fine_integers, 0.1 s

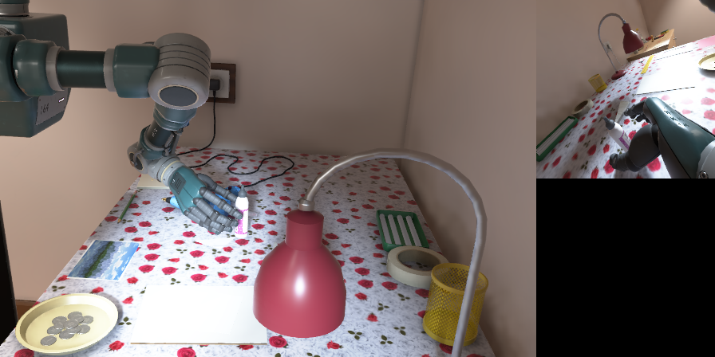R 479 -11 806, 87 13 -47, 15 -99 0, 77, tips 15 4 124, 20 95 127, 4 97 125, -12 97 122, -28 98 106. Camera 587 -990 1249, -4 93 -36, 100 6 4
47927,-1108,80574,-26259,-2028,-15723,7690,1529,432,12401,2046,9508,12723,391,9737,12507,-1243,9687,12162,-2759,9829,10551

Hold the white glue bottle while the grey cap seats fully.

49031,-851,79879,-26248,-2041,-15712,7083,1528,1117,12403,2146,10408,12423,391,9236,12507,-1242,9186,12163,-2767,9480,10752
